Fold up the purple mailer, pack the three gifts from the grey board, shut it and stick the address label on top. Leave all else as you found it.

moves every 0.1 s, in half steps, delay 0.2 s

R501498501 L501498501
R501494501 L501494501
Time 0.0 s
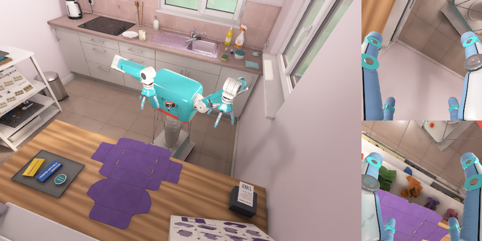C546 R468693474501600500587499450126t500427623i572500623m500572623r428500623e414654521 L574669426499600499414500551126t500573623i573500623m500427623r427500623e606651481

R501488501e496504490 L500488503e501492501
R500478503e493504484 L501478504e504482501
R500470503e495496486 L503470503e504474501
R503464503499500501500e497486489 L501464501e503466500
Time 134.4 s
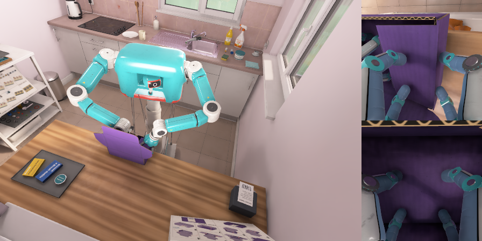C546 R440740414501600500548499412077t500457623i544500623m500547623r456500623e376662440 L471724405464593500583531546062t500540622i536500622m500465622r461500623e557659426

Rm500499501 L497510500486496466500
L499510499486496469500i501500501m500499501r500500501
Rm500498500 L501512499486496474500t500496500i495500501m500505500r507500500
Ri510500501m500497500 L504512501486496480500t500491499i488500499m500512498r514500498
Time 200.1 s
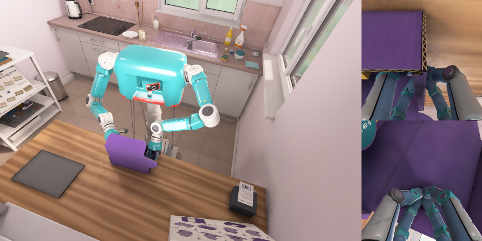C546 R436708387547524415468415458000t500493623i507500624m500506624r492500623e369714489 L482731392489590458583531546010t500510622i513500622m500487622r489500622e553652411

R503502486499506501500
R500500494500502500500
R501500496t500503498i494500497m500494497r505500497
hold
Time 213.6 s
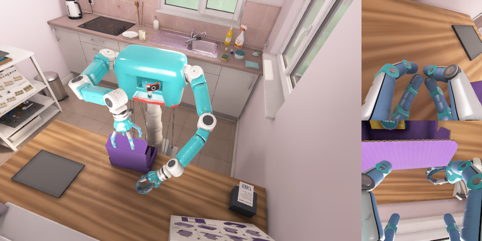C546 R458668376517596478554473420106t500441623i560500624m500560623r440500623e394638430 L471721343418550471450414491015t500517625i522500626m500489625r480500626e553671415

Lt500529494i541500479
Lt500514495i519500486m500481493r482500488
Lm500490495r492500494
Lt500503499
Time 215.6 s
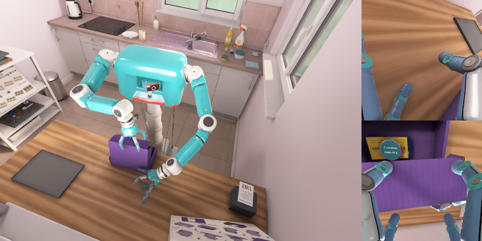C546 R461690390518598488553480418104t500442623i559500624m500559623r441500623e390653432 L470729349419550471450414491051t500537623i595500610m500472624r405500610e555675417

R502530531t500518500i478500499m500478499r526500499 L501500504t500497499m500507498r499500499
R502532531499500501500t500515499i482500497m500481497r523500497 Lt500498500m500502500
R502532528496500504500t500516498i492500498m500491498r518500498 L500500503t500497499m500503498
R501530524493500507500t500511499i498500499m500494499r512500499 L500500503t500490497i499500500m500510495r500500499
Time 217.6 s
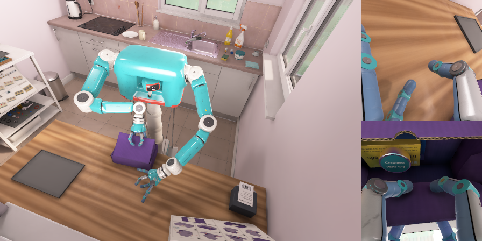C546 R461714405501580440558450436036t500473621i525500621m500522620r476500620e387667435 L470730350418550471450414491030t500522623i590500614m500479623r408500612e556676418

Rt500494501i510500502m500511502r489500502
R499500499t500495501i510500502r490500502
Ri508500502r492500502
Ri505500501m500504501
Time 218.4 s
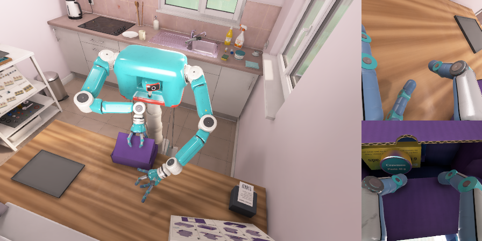C546 R460715405501580440558450435059t500464623i538500624m500536623r461500624e387667435 L470730350418550471450414491030t500522623i590500614m500479623r408500612e556676418

R501500504509498497500 L503496511500498500500
R501502507516498496500i502500500 L507498516
R498502510518500496500t500498501m500501500 L507498518500498500500
R500502511518500496500t500501500i498500500m500498500r502500499 L505498517
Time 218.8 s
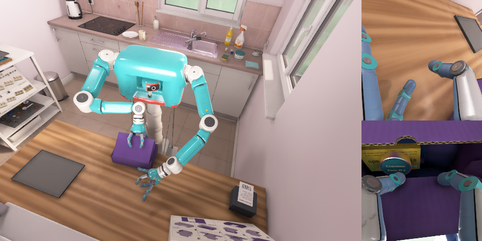C546 R461715406503583444558453433065t500461623i538500623m500539623r458500624e387667436 L470730352419550470450414491030t500522623i590500614m500479623r408500612e557675418

R500504511520498495500t500508499i489500498m500489498r512500498 L504496513
R500504511523498495500i490500498m500490498r512500498 L503496509
R501506513523500495500 L501496507500498500500
R503504511518500496500
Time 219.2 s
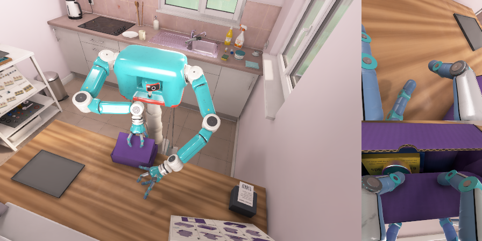C546 R461715408505590456557461428060t500462623i536500623m500536623r457500623e385667436 L472730354419550469450414490030t500522623i590500614m500479623r408500612e561674419

Rt500503499i493500498m500495499r512500498
L501498501
Rt500500499i496500499m500499500r508500499
Rt500498500i499500500m500501501r506500500
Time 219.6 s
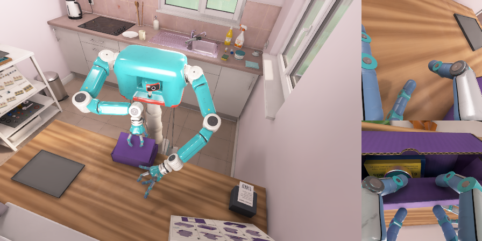C546 R461716409507593465557467425054t500466623i534500622m500533622r459500623e385668436 L472730355419550469450414490030t500522623i590500614m500479623r408500612e561674419

R501502507503500497500r504500500 L500494500
R501502507509502497500t500501500i499500500m500501500r501500500 L500484494
R500502506514502497500t500501500i501500500r499500500 L503470486
R499502504517504497500t500499500i502500499m500502499r498500500 L512454480
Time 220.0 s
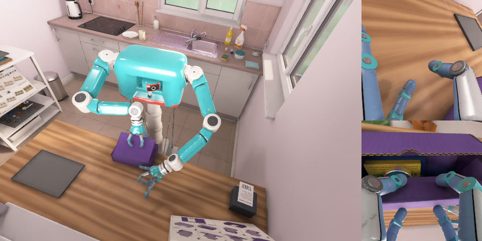C546 R461716409507594466557468424057t500464622i535500623m500534623r458500623e385668436 L472730355419550469450414490030t500522623i590500614m500479623r408500612e562674419

R497504506517504497500t500500499i500500499m500501500r499500500 L527446479494502497500
R496504507516504496500t500499500i500500499m500502500r499500501 L564462480478504486500
R494506506517504497500t500495500i505500500m500508501r496500501 L596482482464506474500
R497510506517504500500t500488500i512500500m500515500r491500501 L611492488458508468500
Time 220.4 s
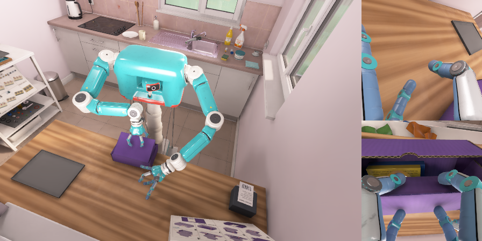C546 R461716410507597476555476420061t500461622i539500623m500536622r453500622e385668436 L479720349421552466446416497030t500522623i590500614m500479623r408500612e567666418

R497512506516502499500t500492500i509500500m500512500r495500501e503500500 L615494495458510465500e566456525
R497510506516502499500t500489500i513500500m500511500r491500501 L612492503458512463500
R494508506517502500500t500492500i508500500m500506501r492500501 L607490510460514461500
R497510508516502502500t500492499m500505500r491500500 L606492520461518460500
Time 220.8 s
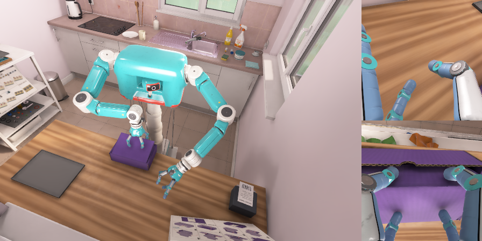C546 R460718411506599485554484418085t500450623i548500623m500548622r445500623e386668436 L502719347431557455429433522030t500522623i590500614m500479623r408500612e578659422

R498508507514500503500t500496500i503500500m500505500r492500499 L601494524462520461500
R498508507513500502500t500499500r493500499 L590496527467518463500
R499506504511500500500t500501501i502500500r496500500 L576500527471514467500
R497508503516500502500t500500501i503500500m500504500r500500501e504506501 L577498525469516468500e510430510
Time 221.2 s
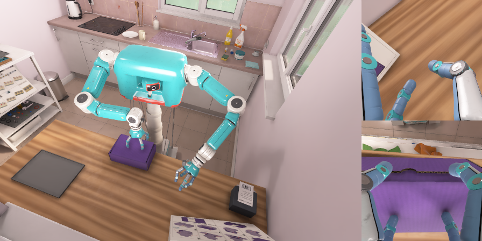C546 R460720413504600496554495416100t500441623i556500623m500555623r435500623e388668436 L525718351443561445419467548030t500522623i590500614m500479623r408500612e591649430

R499512501520500503500r503500500 L593500527465518464500
R501512501517500503500m500503501r504500501 L606500529462518461500
R501506501510500502500r504500500 L611502529461518460500e532478542
R501508501m500503501 L611502526462520461500e530492540
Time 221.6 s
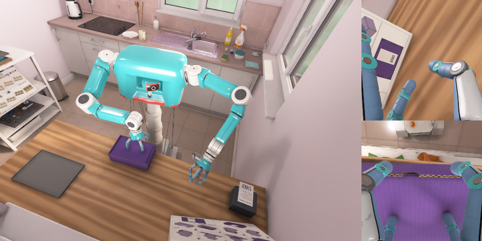C546 R459721413503600507554505416103t500441624i558500623m500558622r434500623e390669436 L544718357452560436422503562030t500522623i590500614m500479623r408500612e595636434

R501510496r502500500 L611500520464522463500e532500544
R503510489r502500500 L614500517467524463500e530510543
R503510480r503500500 L614500515470526460500e522506534
R502510473m500507500 L612498512471526459500e515506524
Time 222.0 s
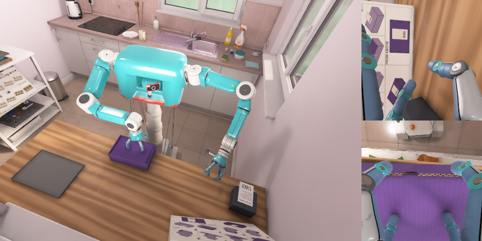C546 R460721412503600509554505416101t500441624i559500623m500556623r437500623e391669436 L569719362458554427439543567030t500522623i590500614m500479623r408500612e602633443

R502510467m500511500 L612496506472528457500e512512519
R501510466m500513499 L613496502471528456500
R500510469m500515499 L610494502470526457500
R500510472m500517498r499500500 L607494504468524458500
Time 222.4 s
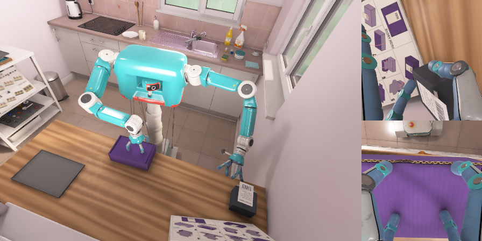C546 R461721407504600509555505417096t500441624i559500623m500550624r440500623e394668435 L595718364459550424473573563030t500522623i590500614m500479623r408500612e606635450

R499512479m500519498 L609496509464522457500
R499512487m500519497 L585500510469516466500
R499512493m500519497 L541500505486508483500
hold
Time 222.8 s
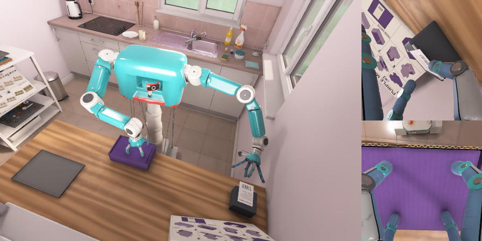C546 R461721402503600509555505416100t500441624i559500623m500554623r439500623e397667434 L618717366460543419509590543030t500522623i590500614m500479623r408500612e607643450

Rm500513498
Rm500506499
Rm500500501r499500501
Rm500497501
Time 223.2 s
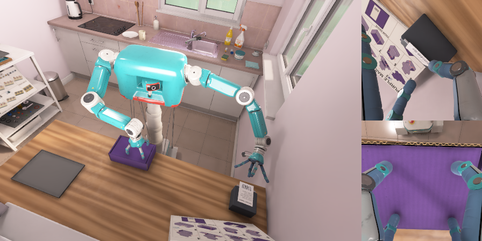C546 R461721402502600509554506416116t500441624i559500623m500570621r440500622e398666434 L621717367460542419514590540030t500522623i590500614m500479623r408500612e607646450

Rm500495501 L499498496
Rm500493502r499500501
Rm500491502 L500500497
Rm500488503
Rm500487503
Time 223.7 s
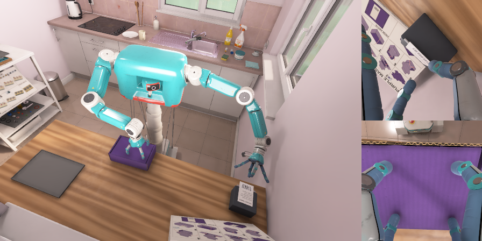C546 R461721402502600509554506416115t500441624i559500623m500570621r440500623e398666434 L621717366461542418514590540030t500522623i590500614m500479623r408500612e607646450

R496506499504498499500i498500500m500490502r503500500 L499500499t500499500m500501500
R490482501504486499500t500502500m500490502r504500500 L493510490
R480456505503470497500i496500500r504500500 L489520480499502501500i506500494
R467450507500458497500t500502500m500493501r504500500 L486526477t500499500i504500497m500501500r497500497
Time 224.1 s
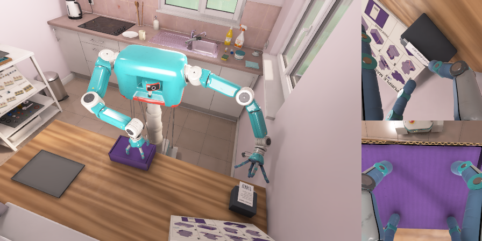C546 R461721402502600508554506416112t500441624i558500623m500567622r440500623e398666434 L621717366461542418514590540029t500521623i590500614m500479623r408500612e607646450

R455466508499452499500t500502500i495500500m500495500r505500500 L485526479500502500500t500497500i506500495m500503500r496500496
R448480509499450499500m500496500 L486516474t500496498m500505498r496500497
R445486509499448499500t500503500i495500500m500496500r505500500 L488506470t500497500m500503500r496500496
R442488509499448499500t500503500i497500500m500495500 L491502473500500500500t500498499m500503499
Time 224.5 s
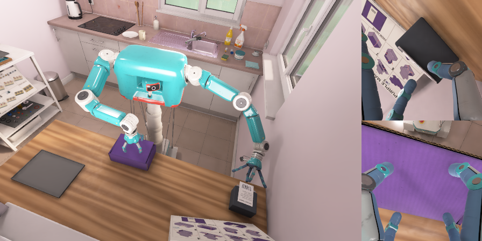C546 R454713403500600508576505435100t500443624i554500623m500556623r445500623e390662433 L618723361459542419514591540026t500520623i593500612m500480623r408500612e604653446

R442486509499448499500t500503500i496500500m500495500r505500500 L492498477t500495498i499500501m500507497r501500500
R442486509497448497500t500503500m500495500 L495496489t500496501i500500499m500504501r498500499
R443486508497448497500t500504500i495500500m500495500r505500500 L497496497t500498501
R445486509499448499500t500504500m500495500 Lt500498502m500501502
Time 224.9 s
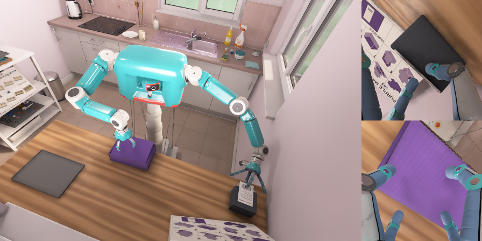C546 R441711404499600506595503470091t500447624i550500623m500551623r450500623e378660436 L616724355459542419514591540017t500515622i596500609m500485622r405500609e600658442

R445488509499448499500t500504500i495500500m500495500r504500500 L501498501t500496500m500505500
R443488508497448497500t500503500m500496500r503500500 Lt500495500m500506500
R443486508497448497500t500503500i496500500m500495500r504500500e449482525 Lt500494500m500506500
R442486509499448499500t500504500i497500500e450478526 Lt500495500m500506500
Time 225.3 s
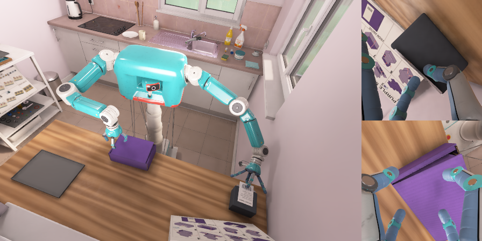C546 R427708406499600503599501514080t500452623i544500623m500545623r455500623e363657441 L616724354459542419514591540008t500511623i593500612m500489623r403500608e600658442

R445488509499450499500t500504500 Lt500495500m500505500
R467492507499468499500t500505500 Lt500497498i503500497m500506497r501500501
R489494503t500503499i494500499m500494499r506500499 Lt500494495i501500499m500511492r504500503
Rt500502500i499500500m500499500r501500500 Lt500491493i498500501m500516489r505500504
